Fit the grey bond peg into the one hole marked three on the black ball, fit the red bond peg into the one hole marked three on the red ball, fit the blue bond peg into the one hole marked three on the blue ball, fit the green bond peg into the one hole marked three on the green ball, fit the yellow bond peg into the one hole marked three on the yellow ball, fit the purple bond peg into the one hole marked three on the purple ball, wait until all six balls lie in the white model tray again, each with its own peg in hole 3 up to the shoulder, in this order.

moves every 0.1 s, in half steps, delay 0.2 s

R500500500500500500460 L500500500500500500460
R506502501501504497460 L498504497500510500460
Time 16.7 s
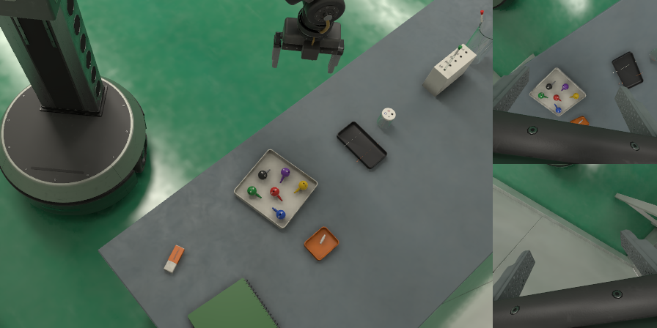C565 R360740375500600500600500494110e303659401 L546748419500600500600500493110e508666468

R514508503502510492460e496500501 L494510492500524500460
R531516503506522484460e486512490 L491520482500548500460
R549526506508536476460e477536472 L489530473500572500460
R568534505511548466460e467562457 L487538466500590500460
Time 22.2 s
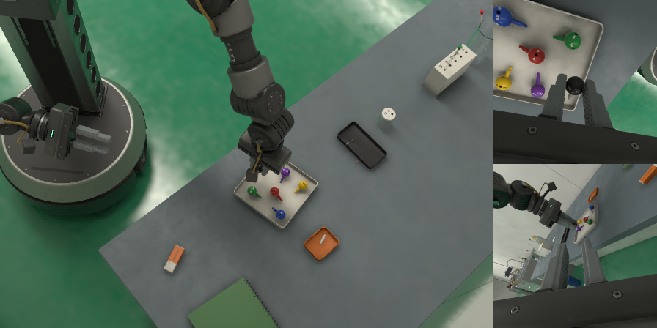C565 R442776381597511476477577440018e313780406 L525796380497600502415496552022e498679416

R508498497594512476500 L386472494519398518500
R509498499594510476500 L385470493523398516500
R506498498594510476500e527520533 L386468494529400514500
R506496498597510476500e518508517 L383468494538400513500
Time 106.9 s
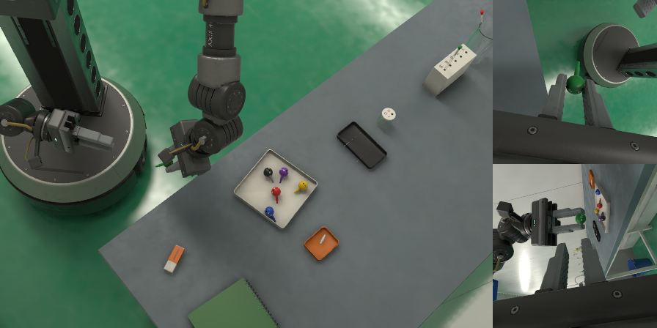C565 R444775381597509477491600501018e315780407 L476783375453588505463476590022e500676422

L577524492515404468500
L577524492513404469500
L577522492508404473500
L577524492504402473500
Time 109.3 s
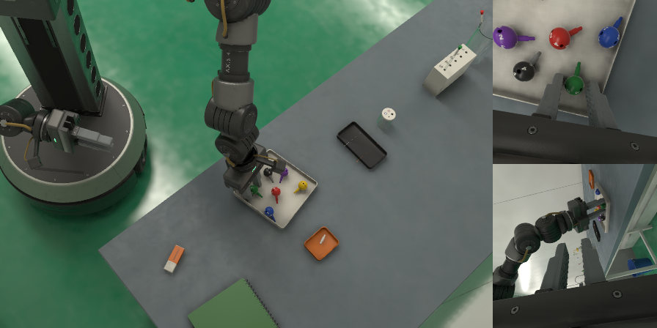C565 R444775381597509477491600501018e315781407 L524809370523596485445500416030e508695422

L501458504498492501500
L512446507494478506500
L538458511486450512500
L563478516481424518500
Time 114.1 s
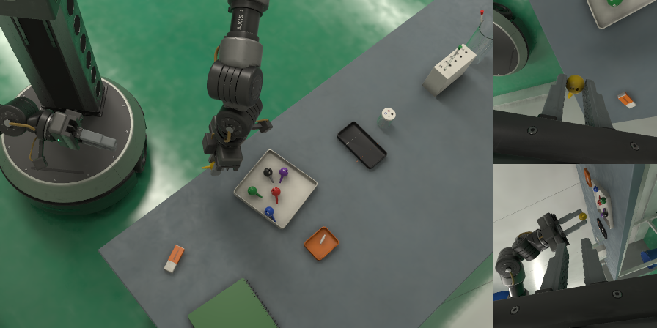C565 R446775381597510476495598519018e318782410 L496784374477597492516495401022e514691438

R502498499506500498500 L370474507507534522500
R502500499506502498500 L384478510507526517500
L411484511503516512500
R501500502503500501500 L442490510
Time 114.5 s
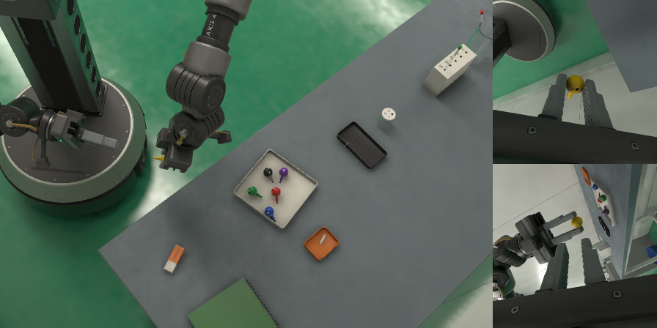C565 R447774381597510477496597525018e319782410 L469779375463593506491502400022e508685428

R500500500503500501500 L469496508
L488500503501500502500
L496500501
R500500500
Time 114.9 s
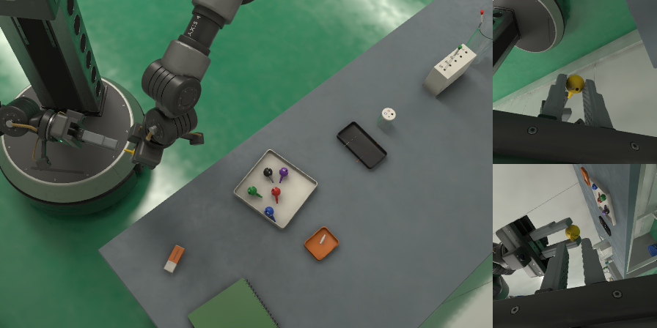C565 R447775380597511476496596528018e319782410 L456776377459591510484503401022e506684425

hold
hold
hold
R508498497
R516498494
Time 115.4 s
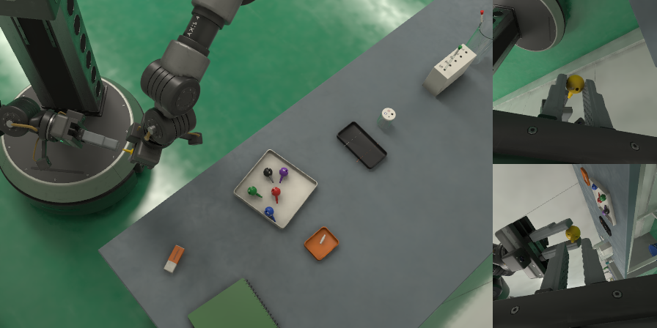C565 R447775380597511476496596528018e320782410 L456776377458590510484503401022e506684425

R523500494
R524502496
R521502496
R516500494
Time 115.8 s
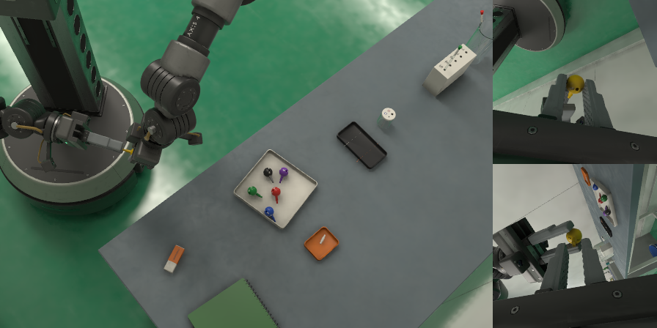C565 R451775379597511476496596528018e324781410 L456776377458590510484503401022e506684425

hold
R502500499
hold
hold
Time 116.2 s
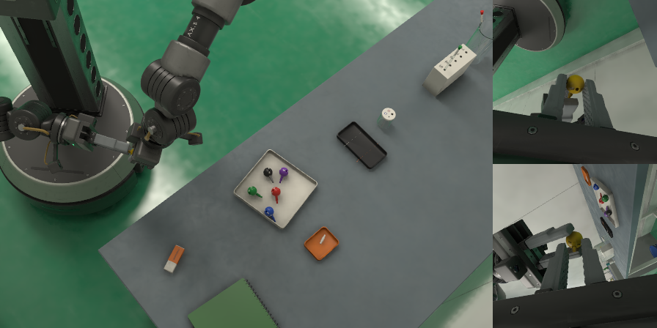C565 R453775379597511476496596528018e326780410 L456776377458590510484503401022e506684425

hold
R500498500500500500482
hold
hold
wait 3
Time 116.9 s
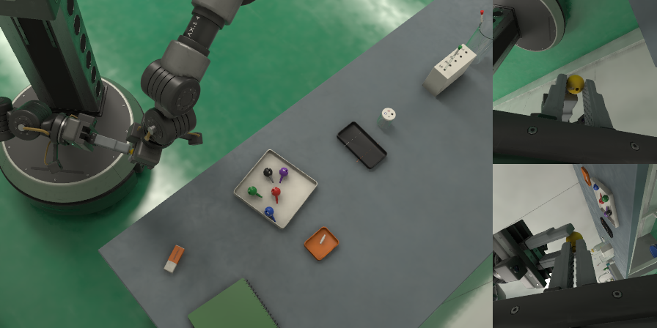C565 R453775379597511476496596528005e326780410 L456776377458590510484503401022e506684425

hold
hold
L500500500500500500514
L500500500500500500513
hold
R498500501
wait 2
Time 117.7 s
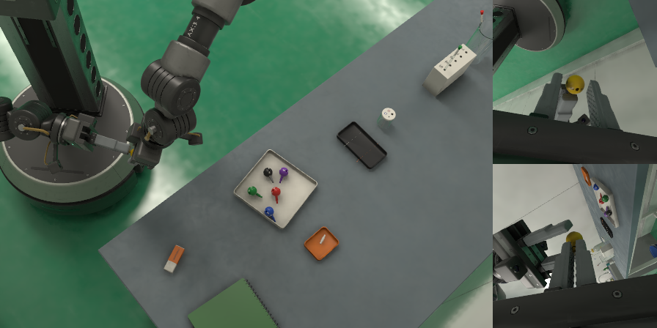C565 R453775379597511476496596528005e326780410 L456776377458590510484503401035e506684425

R500500500509500499500
R500500500527502494500e502502503
R500498500552506487500e501502502 L498500501499500503500
R500498500578510479500e500500500 L498500501501502504500
R499496498593510477500e501498497 L500500500500502507500
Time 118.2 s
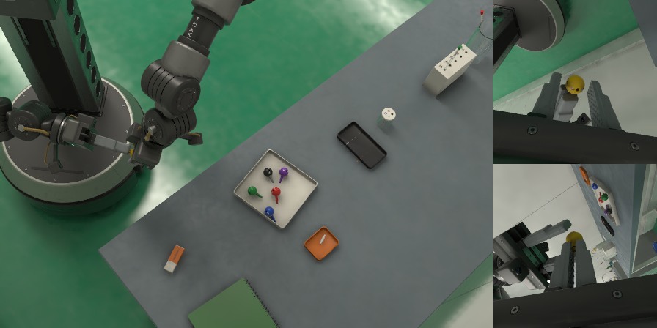C565 R453775379597511477498593536005e326780411 L456776377458590510484503401035e506684425

R499498498599510475500e502498499 L500500500501502509500
R499498498600512474500e501502502 L500500500502502511500
R501498497603512474500e501502502 L500500500502504513500
R498498497602512476500e502500499 L500500500500504514500
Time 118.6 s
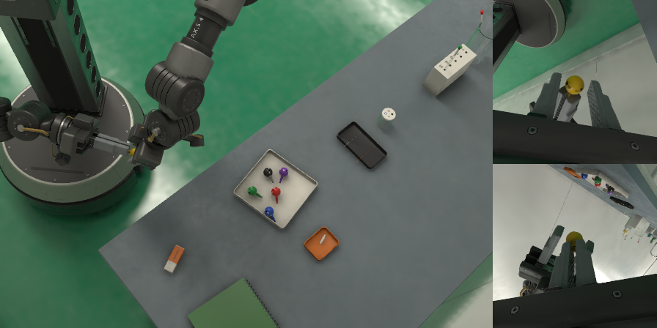C565 R453774378597511477513556582005e326780411 L456776377454588511482503402035e507685425

R498500497600512474500e499498498 L498500501500502514500
R499500498600512474500e499498498 L498500501502502513500
R499502498600512474500e500500500 L498500501503504515500
R498502497602512476500e500500500 L500500500502504513500
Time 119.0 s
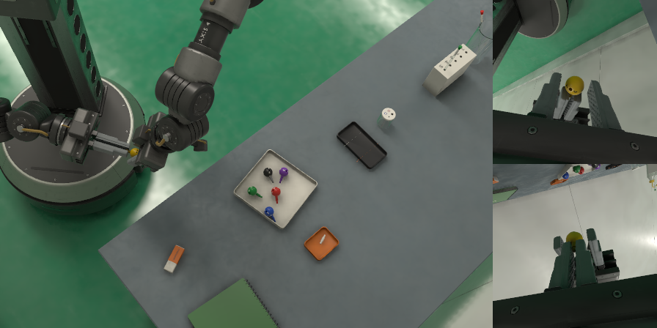C565 R453774378597511476525485596005e326780411 L456777377446584512480502402035e508688426

R499502498600512474500e499500498 L500500500501502512500
R499502498600512474500e499498498 L500500500501502509500
R500502500602512473500e499500498 L498498501501502509500
R499502498590510476500e500500500 L499498498500502507500
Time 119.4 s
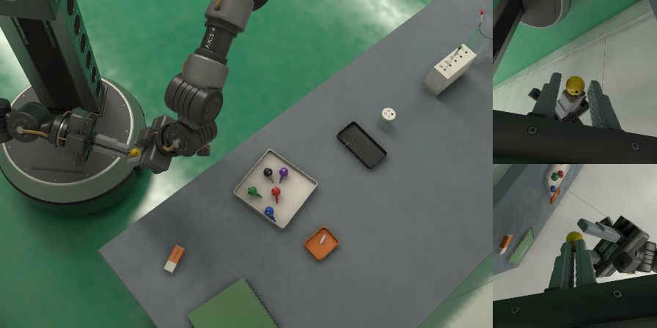C565 R453775377596511476524424560005e326780411 L456777377439578515478501403035e509691426

R497502499568506483500e499500498 L498500501
R498500501543504488500
R498500501520502494500
hold
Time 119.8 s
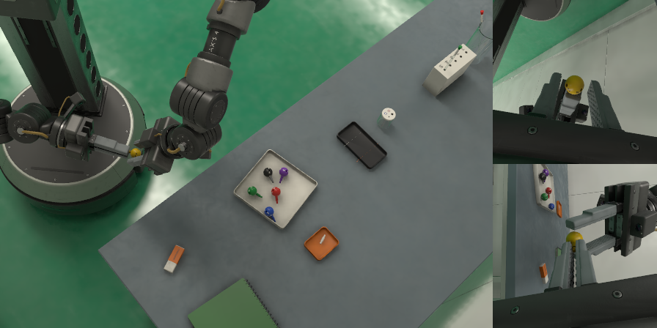C565 R453775377597511477512401502005e326780411 L456776377436575516476500403035e509692426

hold
hold
L500500500500500500465
hold
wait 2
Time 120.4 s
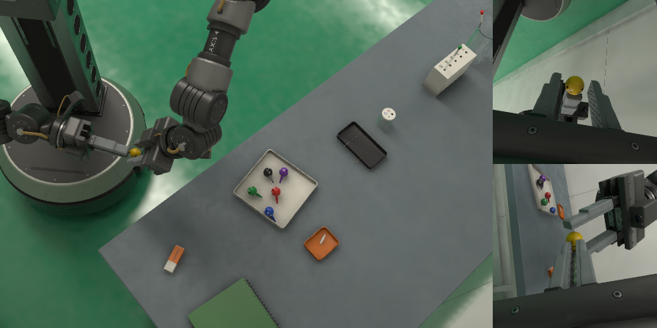C565 R453775377597511477509401493005e326781412 L456777377436575516476500403035e509692426

hold
hold
R496498501
R489498502
R482498505e479502494
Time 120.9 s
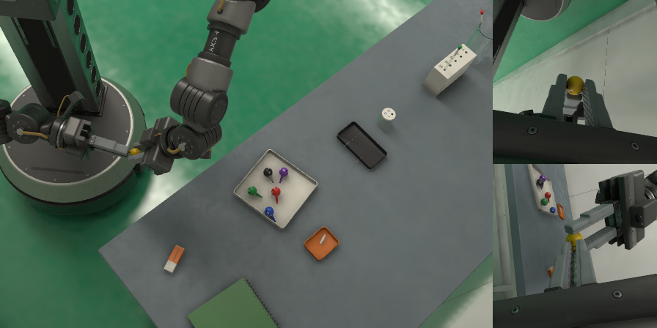C565 R453775377597511477510401494005e326781412 L456777377436575516476500403022e509692426

R473496506
R468496507
R474496508500500500500 L500500500500500500500
R484498506 L498500501492508503500
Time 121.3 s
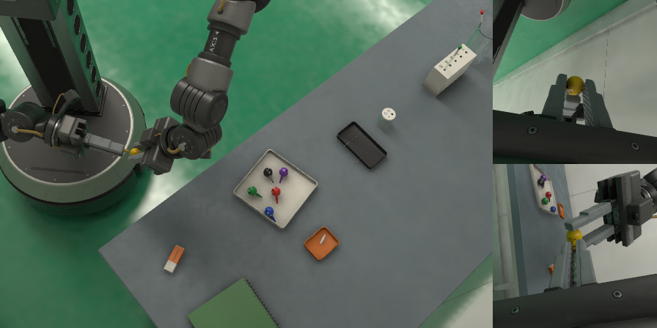C565 R449775378597511477510401494005e323782411 L456777377436575516476500403022e509692426

L500500500480524506500
L500500500461546509500
L500500500444566513500
L498498501432578517500e494486499
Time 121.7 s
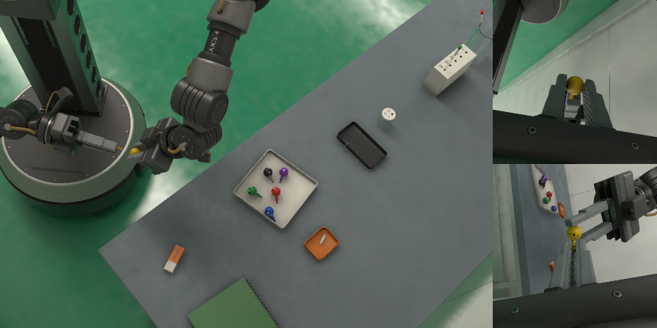C565 R447774379597511477510401494005e320783411 L456777377435575516466490406022e509692426

L498498501428584519500
L500500500428584519500
L500500500426584518500
L499500498426584518500
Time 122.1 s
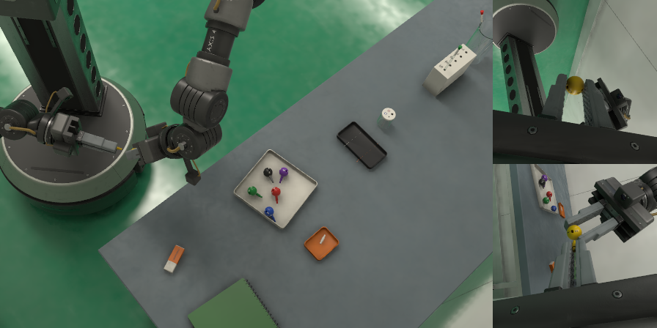C565 R447774379597511477510401494005e320783411 L456777377435575516429449451022e508689425

L500498500427584517500
L500498500427586517500
L498500501427586520500
R502500499 L500500500427584520500
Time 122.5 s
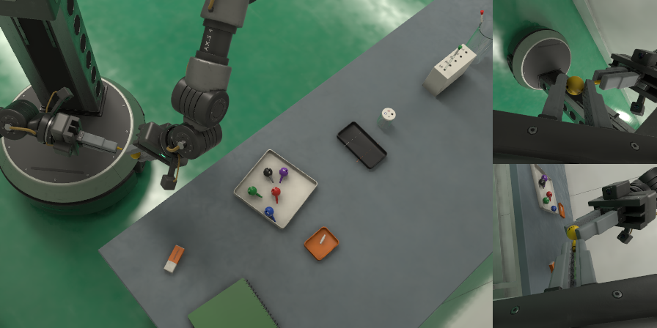C565 R447774379597511477510401494005e320783411 L456777377436575516430434527022e505684424

R506500498 L500500500428584519500e491486494
R509500499 L500498500427584517500
R507500500 L498500501427584517500
R506502498 L500500500435576517500
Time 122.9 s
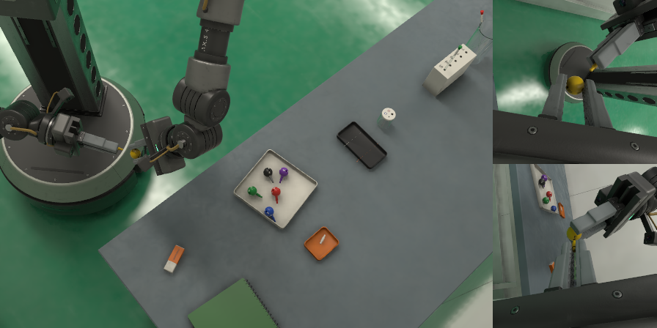C565 R447774379597511477510401494005e320783411 L456777377436575516473458587022e503681422

L500500500448560513500
R502500499 L500500500467538508500
L500500500485518503500
L498498501
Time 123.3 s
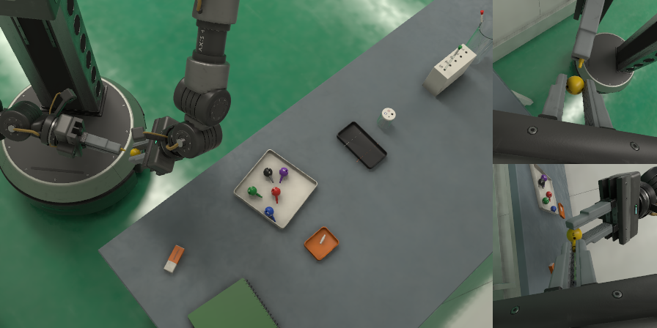C565 R448775378597511477510401494005e322782411 L456777377436575515521498598022e500678420

hold
hold
R503500501 L500500500
R507500500
R511502498
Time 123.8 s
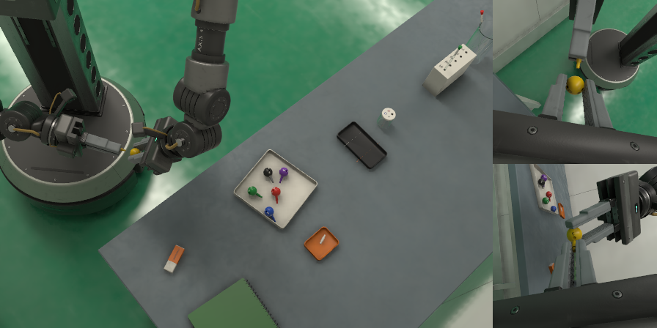C565 R448775378597511477510401494005e322782411 L456777377436575516525501597022e499677420

R511502498
R511502498
R511500498
R511500498
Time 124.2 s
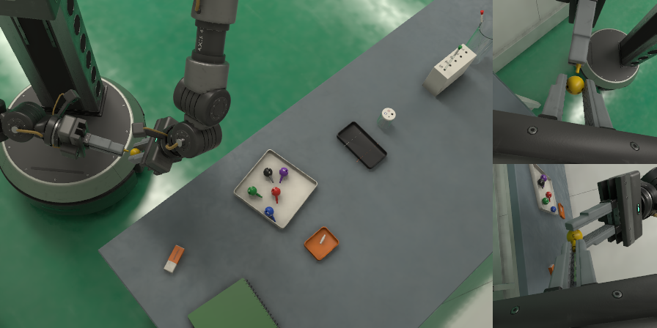C565 R451775378597511477510401494005e324781411 L456777377436575516525501597022e499677419

R508500497
R506500498
hold
hold
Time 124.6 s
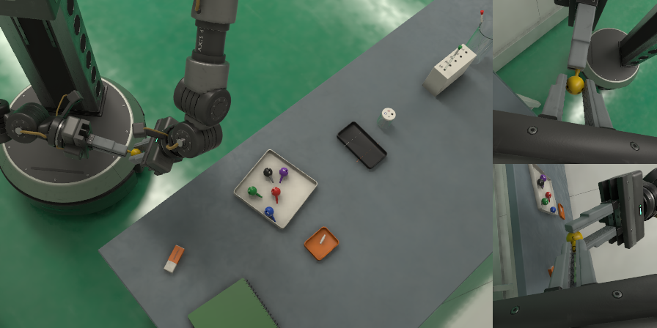C565 R452775377597511477510401494005e325781411 L456777377436575515525501597022e499677419

R508500497e504492492
R512500497e507486488
R517502496e511484488
R517502496e512484489
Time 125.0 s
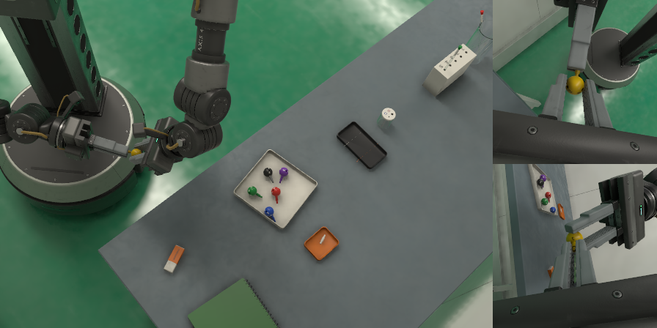C565 R453775377597511477510401494005e326780411 L457777377436576515525501597022e499677420

hold
hold
hold
R503500501
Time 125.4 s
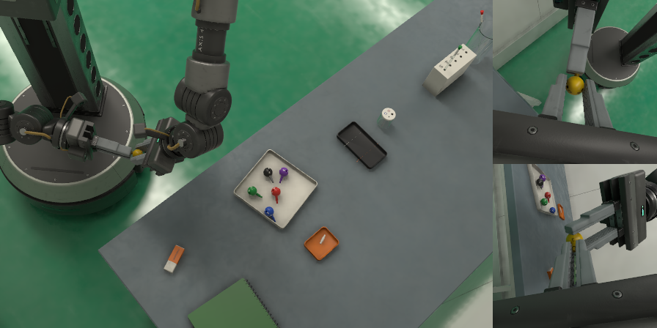C565 R454775377597511477510401494005e326778409 L457777377437576515525501597022e499677420

R498500501
R494500502
R492500503
R494500502
hold
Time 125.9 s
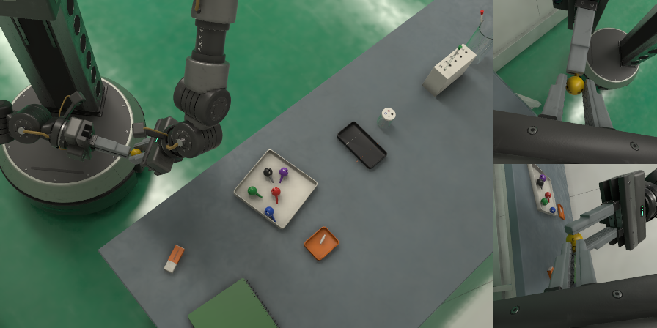C565 R453775377597511477510401494005e326778409 L456777377436575516525501597022e499677420

R498500501
hold
hold
R498500501500500500514
R498500501500500500513
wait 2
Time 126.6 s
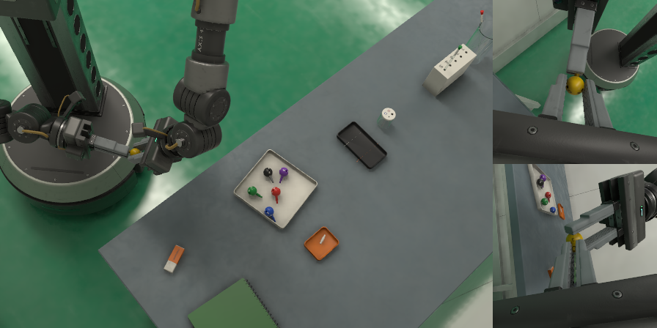C565 R453775377597511477510401494005e325779409 L456777377436575516525501597022e499677420

R494498502 L506500498
R485498503 L519502497
R473496506 L546508493507484493500
R461494509 L577518492520456479500
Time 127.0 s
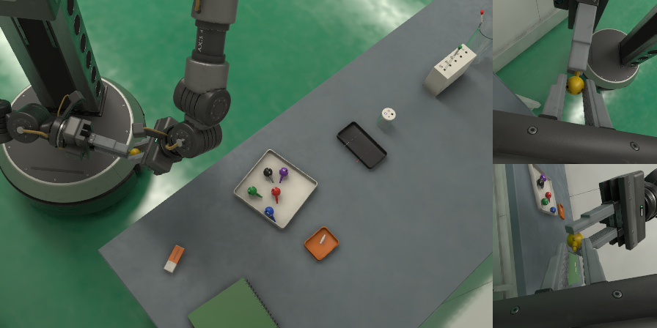C565 R453775378597511477510401494018e325779409 L456777377436575516525501597022e499677420

R459494511 L598524492531432467500
R466496511 L607526494538422460500
R480496506e479500497 L609526494540416459500
Re489496495 L609526494538412460500
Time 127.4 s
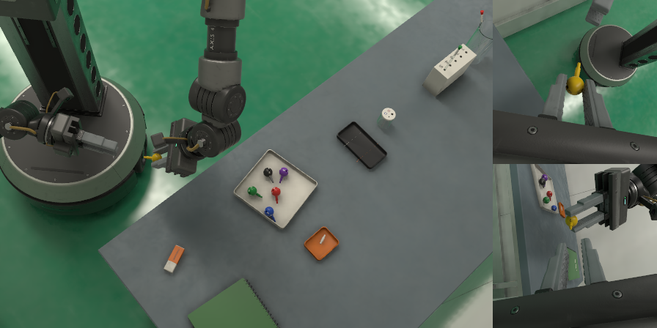C565 R446775379597511476510401493018e318782409 L470780376442581509498488599022e502678423

L612526495531408463500
L612526495523406466500
L613524497518404466500
L610524496514402467500
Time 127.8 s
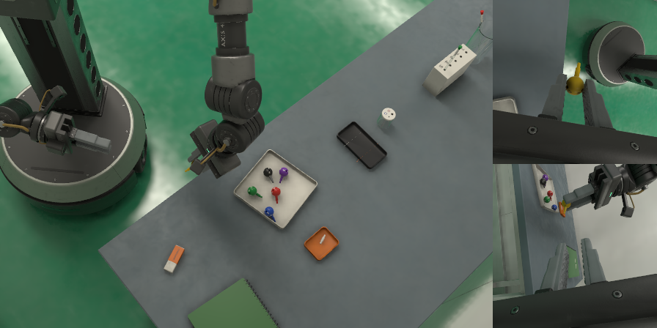C565 R443774379597511477510401493018e315782408 L492785375461592502439472574022e503679425

R498500501 L611522493511400469500
L611522493504400471500
L612522495498402475500
L610522496490402478500
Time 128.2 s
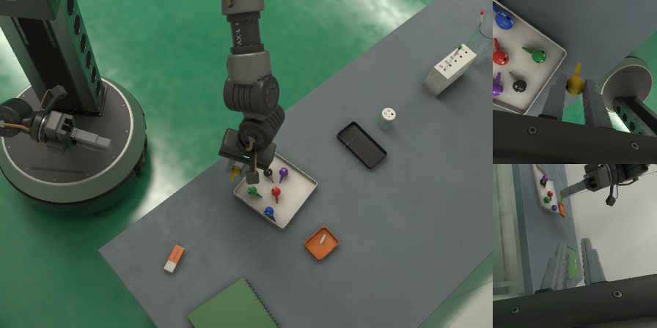C565 R443774380597511477510401494018e315782408 L515790374484598494402485514022e507683429

L610522496486400478500
L609524497484400477500
L589534496487420480500
L555552497491450487500
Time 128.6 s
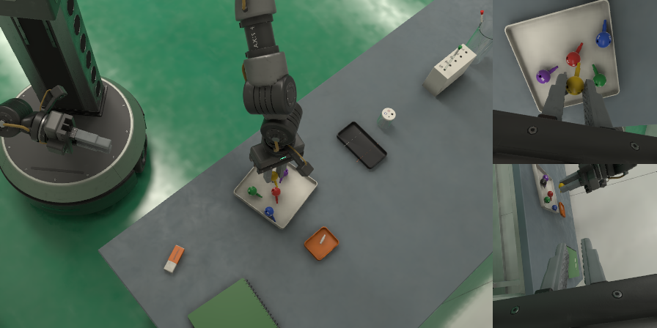C565 R443774380597511477510401494018e315782408 L537795374506599486415498448022e512691432

L525556498496476493500
L509546499
L500528500
L497514499
